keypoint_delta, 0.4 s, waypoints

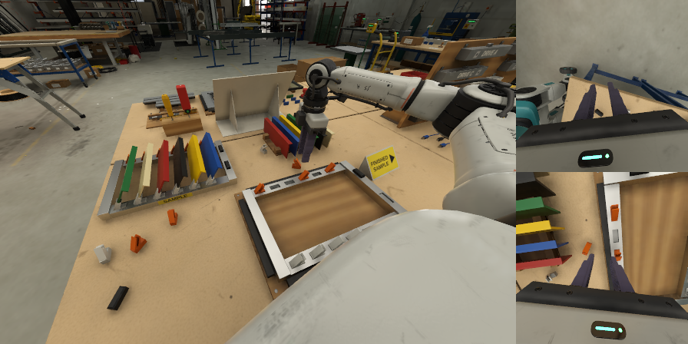R 163 376 495, 0 100 0, 9 0 -100, 38. L -470 313 -16, 0 100 0, -74 0 68, 29. Base. Head -34 43. Camera 481, 0 68 73, 100 0 0

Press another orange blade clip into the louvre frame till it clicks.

R497528550516500500485500501 L500500500 B500500500 E501500
